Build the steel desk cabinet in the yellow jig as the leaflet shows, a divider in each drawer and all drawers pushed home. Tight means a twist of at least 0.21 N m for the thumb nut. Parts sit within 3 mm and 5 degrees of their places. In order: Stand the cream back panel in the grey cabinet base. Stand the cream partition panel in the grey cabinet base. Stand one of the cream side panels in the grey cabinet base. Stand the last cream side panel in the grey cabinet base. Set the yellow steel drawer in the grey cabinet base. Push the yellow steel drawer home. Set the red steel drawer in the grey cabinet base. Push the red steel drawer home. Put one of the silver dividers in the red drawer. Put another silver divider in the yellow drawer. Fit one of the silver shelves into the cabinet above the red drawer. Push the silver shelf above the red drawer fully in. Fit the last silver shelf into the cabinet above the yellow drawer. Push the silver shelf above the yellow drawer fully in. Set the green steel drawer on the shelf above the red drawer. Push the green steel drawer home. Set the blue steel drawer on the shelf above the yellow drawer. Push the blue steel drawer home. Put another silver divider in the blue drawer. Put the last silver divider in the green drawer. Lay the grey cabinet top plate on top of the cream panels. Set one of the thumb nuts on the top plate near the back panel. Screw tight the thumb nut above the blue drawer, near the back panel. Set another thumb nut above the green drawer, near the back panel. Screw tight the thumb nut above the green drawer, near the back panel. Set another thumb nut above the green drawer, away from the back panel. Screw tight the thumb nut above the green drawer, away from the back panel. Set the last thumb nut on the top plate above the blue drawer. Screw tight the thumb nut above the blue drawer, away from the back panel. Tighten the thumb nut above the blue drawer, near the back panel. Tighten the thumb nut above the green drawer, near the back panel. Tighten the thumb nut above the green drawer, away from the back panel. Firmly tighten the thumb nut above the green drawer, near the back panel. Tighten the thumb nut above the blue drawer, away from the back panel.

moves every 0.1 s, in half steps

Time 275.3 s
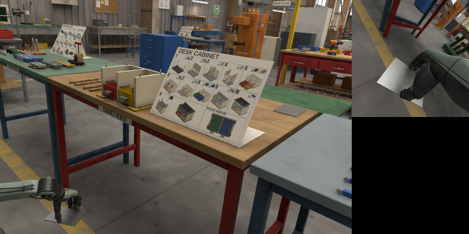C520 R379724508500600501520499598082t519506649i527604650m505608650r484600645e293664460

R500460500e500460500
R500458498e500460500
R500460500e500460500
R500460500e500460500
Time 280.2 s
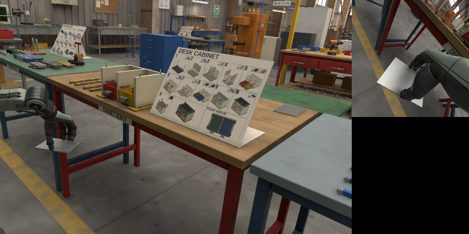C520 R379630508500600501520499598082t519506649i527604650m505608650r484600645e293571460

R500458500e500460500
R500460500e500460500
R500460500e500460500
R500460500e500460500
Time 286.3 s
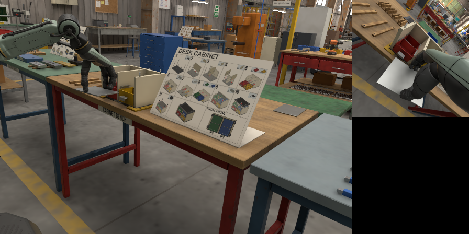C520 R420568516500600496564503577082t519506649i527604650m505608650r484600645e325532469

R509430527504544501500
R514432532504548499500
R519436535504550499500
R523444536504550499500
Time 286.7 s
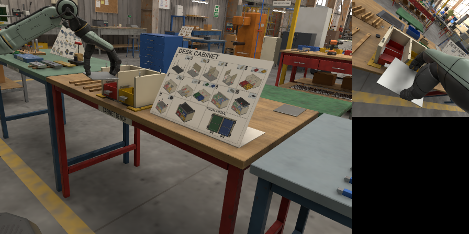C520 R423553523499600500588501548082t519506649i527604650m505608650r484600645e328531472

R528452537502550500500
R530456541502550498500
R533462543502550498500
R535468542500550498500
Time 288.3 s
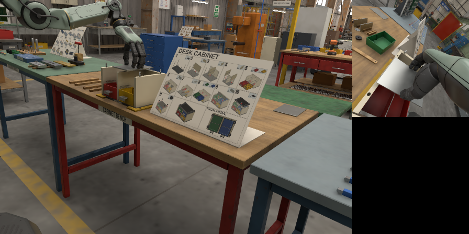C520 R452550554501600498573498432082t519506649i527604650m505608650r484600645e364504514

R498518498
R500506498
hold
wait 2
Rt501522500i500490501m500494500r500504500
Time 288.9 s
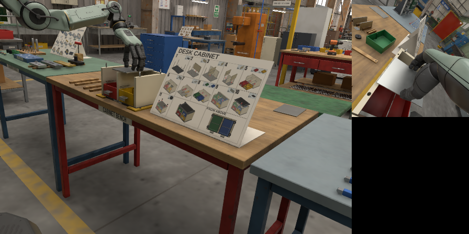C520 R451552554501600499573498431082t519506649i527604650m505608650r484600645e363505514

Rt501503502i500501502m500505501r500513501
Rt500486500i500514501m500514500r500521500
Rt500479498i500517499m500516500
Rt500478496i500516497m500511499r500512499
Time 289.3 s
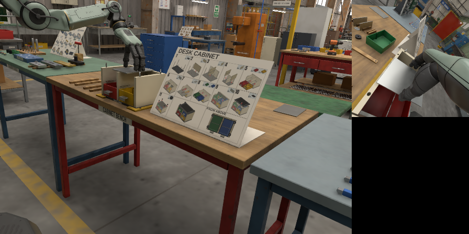C520 R451552554501600499573498432107t519494649i527618651m505622650r484620646e363505514

R500502500t500490497
Rt500498500i500503499r500504500
hold
Rt500502501
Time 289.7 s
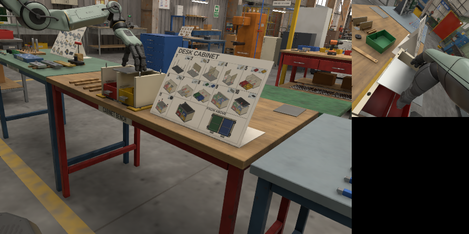C520 R451552554501600499573498432115t519485647i527625649m505626650r484627646e363505514

hold
hold
R490504490
R480510480500498500500
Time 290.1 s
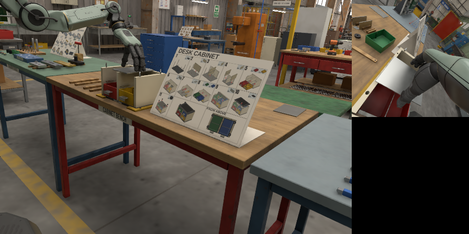C520 R450553553501600499573498432115t520487647i527625649m505626650r484627646e363506513

R475514474502498500500
R477512474
R479510478
R484508483500498502500
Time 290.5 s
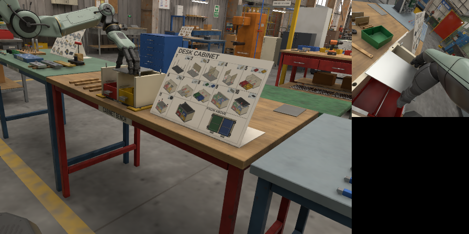C520 R445555547502600500574499432115t520487647i527625649m505626650r484627646e357512507

R492506489
R497502496500500500500
hold
hold
Rt500504501i500496501m500498500r500498500
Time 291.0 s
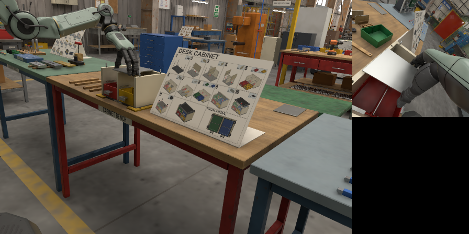C520 R444556547501600500574499433115t520487647i527625649m505626650r484627646e356514506

Rt500507501i500493501m500495500r500495500
Rt500506501m500495500
Ri500496500m500495500r500496500
Rt500497500i500501500m500495500r500496500
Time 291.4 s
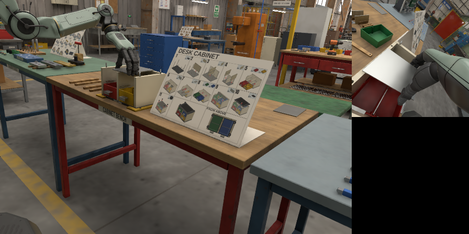C520 R444556547501600500574499433109t520492648i527619650m505620650r484621646e356514506

Ri500501500m500495500r500496500
Rm500499500r500496500
Rt500509502i500493501m500498500r500495500
Rt500521504i500487502m500495501r500495500
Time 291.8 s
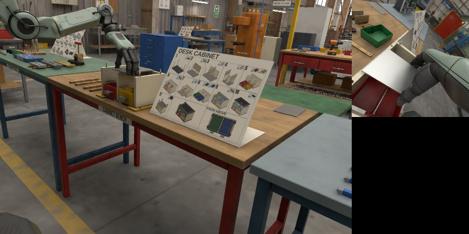C520 R444556547501600500574499433107t520491649i527618650m505617650r484616646e356514506

Rt500529504i499483502m500491501
Rm500491500r500495500
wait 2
Ri500485501r500495501
Rt500520503i500489501m500494500r500496501
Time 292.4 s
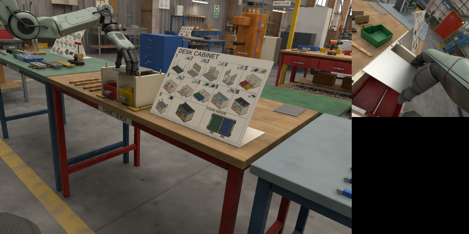C520 R444556547501600500574499433102t520494649i527615650m505615650r483614645e356514506

Rt500507501i500497500m500498500r500499500
Rt499500500i500501500m500501500r500501500
Rt500499500
Ri500501501m500501500r500501500
Ri500501501m500501500r500501500
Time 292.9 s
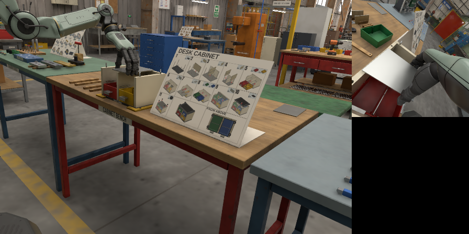C520 R444556547501600500574499433107t520491649i527617650m505617650r483616645e356514506

Rt500499499i500502500m500503500r500503500
Ri500503499m500504500r500504500
Ri500502500
Rt500498500i500503500m500504500r500504500
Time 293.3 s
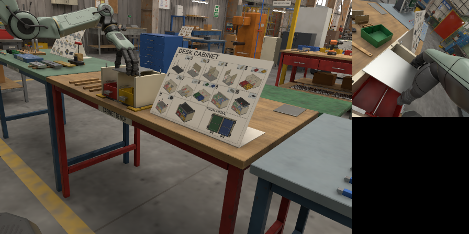C520 R444556547501600500574499433111t520490648i527620650m505620650r483619646e356514506

R500500500t500498500i500503500m500504500r500506500
hold
Ri500502499
hold
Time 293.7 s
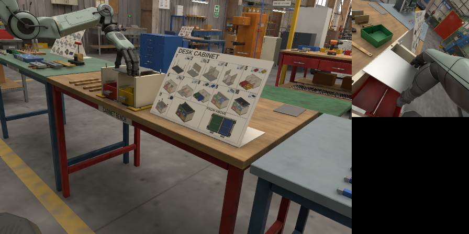C520 R444556547501600500574499433115t520488648i527624649m505624650r483625646e356514506

Ri500501500
hold
hold
hold
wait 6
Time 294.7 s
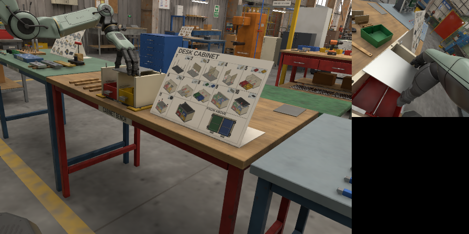C520 R444556547501600500574499433115t520488648i527624649m505624650r483625646e356514506

R502502502
R502504502502500502500
hold
R500500500500500500500
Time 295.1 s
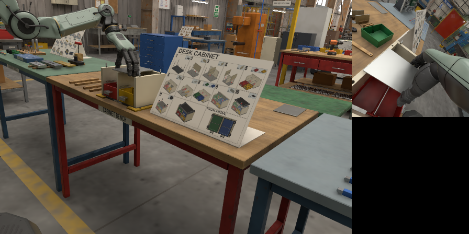C520 R445556547501600501574500433115t520488648i527624649m505624650r483625646e356513506

hold
Rt499506501i500497501m500497500r501497500
Rt499508501i500495501m500495500r501495500
Ri500495500m500495500
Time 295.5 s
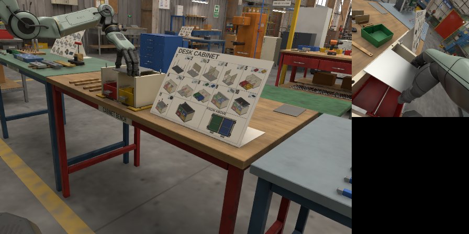C520 R445556547501600501574500433107t519494649i527620650m505620650r484622646e356513506

Rt500499500i500497500m500495500r500495500
Ri500503500m500495500r500495500
Rm500495500r500495500
Rt500507501i500495500m500499500r500496500
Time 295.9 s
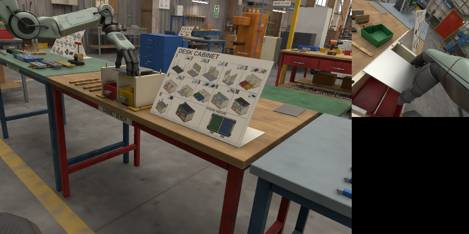C520 R445556547501600501574500433108t520492649i527622650m505616650r484616645e356513506

Rt500519503i500487502m500498501
Rt500529502i500484502m500495500r500496500
Rt500529502i500486502m500492500r500495501
Ri500485502r500494501
hold
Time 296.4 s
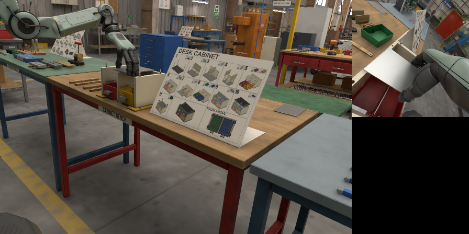C520 R445556547501600501574500433101t520496649i527617650m505616650r484616645e356513506

hold
Rt499513501i500492501m500496500r500497500
Rt499500500i500500501m500500501r500501500
Rt500500501i500501500m500501500
Rt500500501m500501500r500501500
R500500500i500501500m500501500r500501500
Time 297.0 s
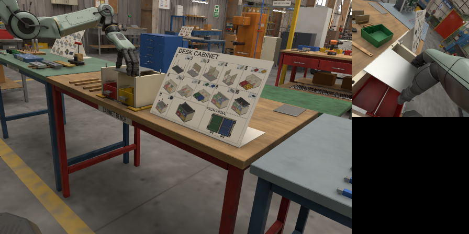C520 R445556547501600501574500433107t520493649i527619650m505618650r484618645e356513506

Rt500501500m500501500r500502500
Rt500499500i500502500m500503500r500503500
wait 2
Ri500499500
R500498500
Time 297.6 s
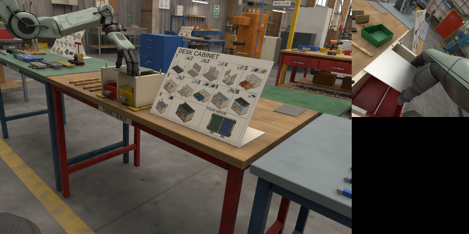C520 R445556547501600501574500433110t520492649i527621650m505621650r484620645e356513506

hold
Rt499503500i500498500m501498500r500496500
Rt499504500i500496500m501496500r500495500
Rt499502500i500496500r500495500
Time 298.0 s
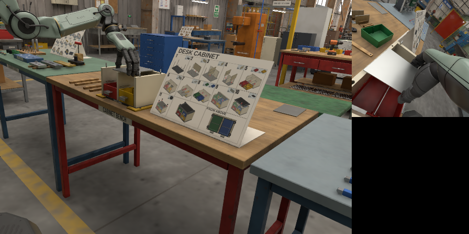C520 R445556547501600501574500433106t520494649i527618650m506618650r484617645e356513506

Rt500498500i500502500m500496500r500499500
Rm500496500
Rt500501500i500501500m500501499r500499500
Rt500512502i500493501m500499500r500498500
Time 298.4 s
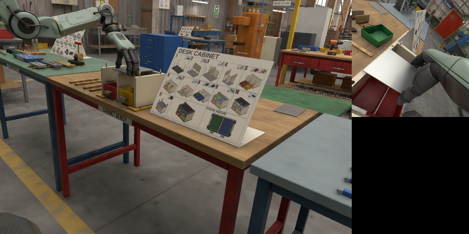C520 R445556547501600501574500433107t520492649i527619650m506617650r484616645e356513506

Rt500523503i500487502m500496500r500497501
Rt500529503i500484502m500492500r500495501
Rm500491500
Rt500527502
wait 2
R500490500
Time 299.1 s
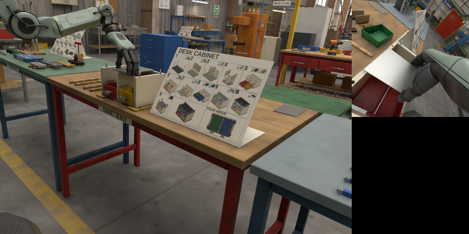C520 R445556547501600501574500433102t520496650i527617651m505616650r484616646e356513506

R500480500
R498466498
R491456494500500498500
R476458480
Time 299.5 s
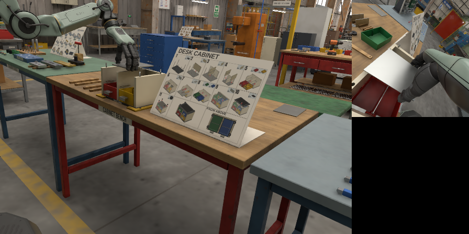C520 R444549547501600501574499433102t520496650i527617651m505616650r484616646e356513506

R457470466501500496500
R447482457501502496500t498526502
R444492456501502496500
R444498456501500496500
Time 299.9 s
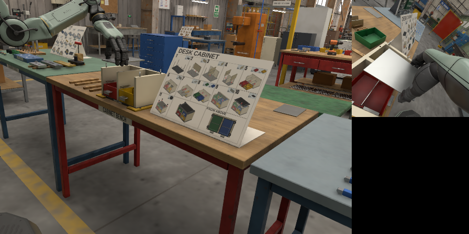C520 R433545538505600502574498432102t520496650i527617651m505616650r484616646e347520499

R444502456502500498500
R443506458502500498500
R443510458502500498500
R443514460
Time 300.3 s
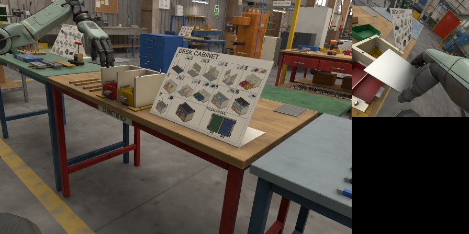C520 R421546529508600503574497432102t519496649i527617651m505616650r484616646e336527489

R444518462500498500500
R444524466498494502500
R447532470499494504500
R453540477499494506500
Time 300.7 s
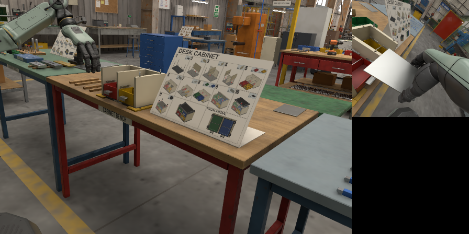C520 R408551521507600504576497435102t519496649i527617651m505616650r484616646e325531479

R458550486497492507500
R473558497495494507500
R487560509496494509500
R501548516
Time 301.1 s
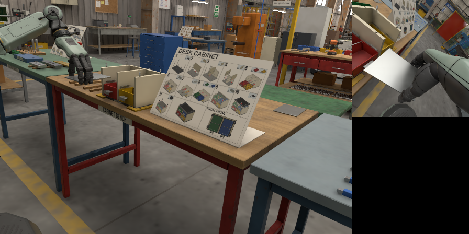C520 R401564520501600501579500439102t519496649i527617651m505616650r484616646e319532473

R512532518
R511520514
R508512509
hold
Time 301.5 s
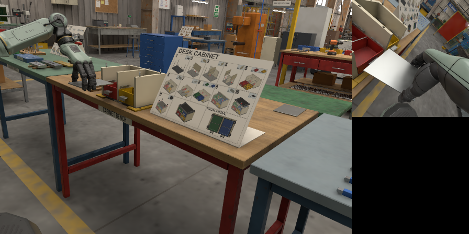C520 R403569523500600501580500439102t519496649i527617651m505616650r484616646e321532475

hold
hold
R500500500
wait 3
R502500502
R503500504
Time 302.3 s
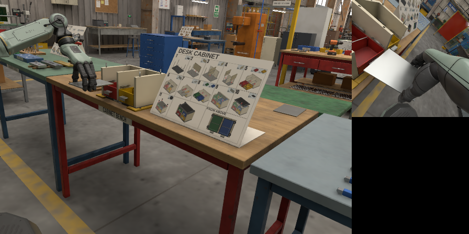C520 R404570523500600501580500439102t519496649i527617651m505616650r484616646e321532475

R505500505502498500500
R505500505502498498500
R505500505502500498500
R503502506
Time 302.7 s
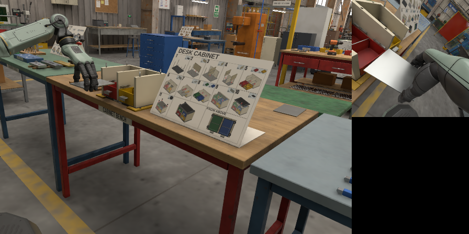C520 R405570525501600502580500440102t519496649i527617651m505616650r484616646e322532476

R505502505
R505500507
R507498505
R508498500
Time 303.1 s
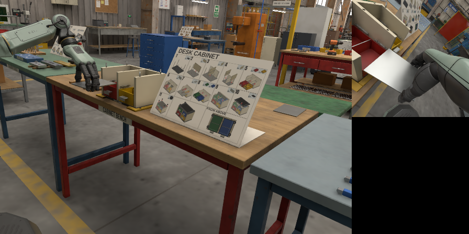C520 R406570526501600502580500440102t519496649i527617651m505616650r484616646e323532477

R508498498
R506500501
R503500504
R503500504500502500500
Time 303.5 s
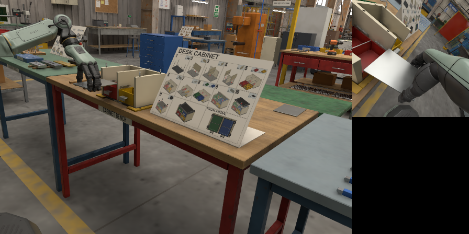C520 R407570526501600502580500440102t519496649i527617651m505616650r484616646e323532478

R503498506
R501498506502502500500
R499498506502504500500
R499500506500504500500
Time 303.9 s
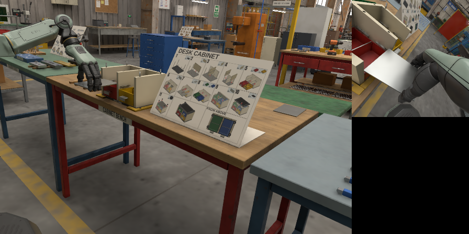C520 R408570527501600502579501438102t519496649i527617651m505616650r484616646e324531479

hold
R498500502
hold
R500498500
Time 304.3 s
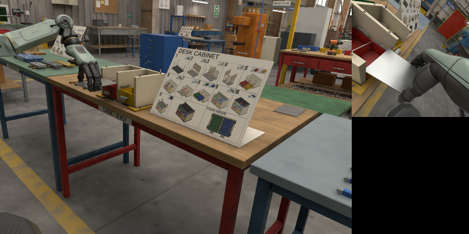C520 R408570528501600502578501437102t519496649i527617651m505616650r484616646e325531479

hold
hold
R510500518500506498500t499525502i499485502m501491501r501495500
R521502537500510498500
R531502543
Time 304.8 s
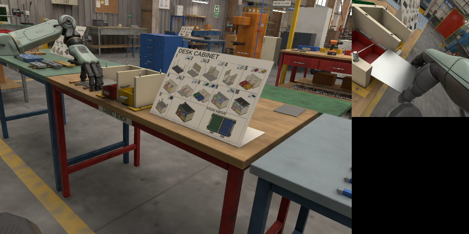C520 R410570532502600502576500434102t519495649i527616651m506616650r484616645e328530484

R537502542500502500500
R537500542
R536500538
R531504533
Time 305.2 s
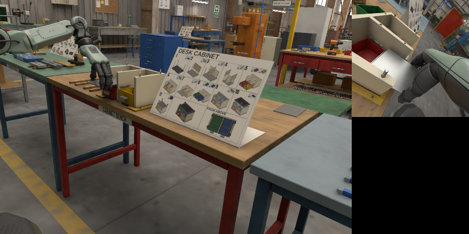C520 R418571541502600501575500434102t519495649i527616651m506616651r484616645e336526493

R524506528
R513504516
hold
hold
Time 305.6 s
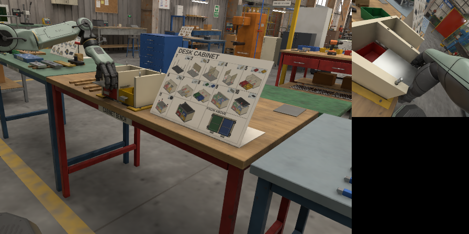C520 R422572545502600502575500434102t519495649i527616651m506616651r484615645e339524496

hold
hold
hold
hold
